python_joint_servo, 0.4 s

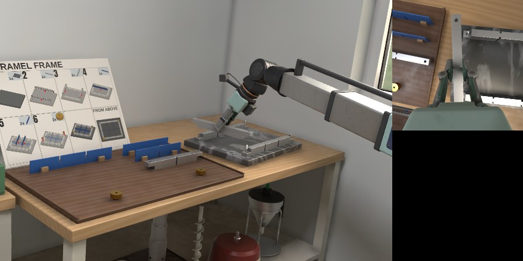R joints 10 96 146 167 14 -66 154, 927 -109 103, 53 12 -84, 23 -97 0, 20. Torso joints 578. Base. Camera -152 1133 521, 67 -70 -26, -70 -71 9
arm.servo_j([0.180, 1.681, 0.146, 0.167, 0.240, -1.152, 2.693])
arm.gripper.move(0.020)
torso.move(0.578)
base.move(0.000, 0.000, 0.000)

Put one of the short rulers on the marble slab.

arm.servo_j([0.184, 1.649, 0.147, 0.167, 0.177, -1.095, 2.814])
arm.gripper.move(0.000)
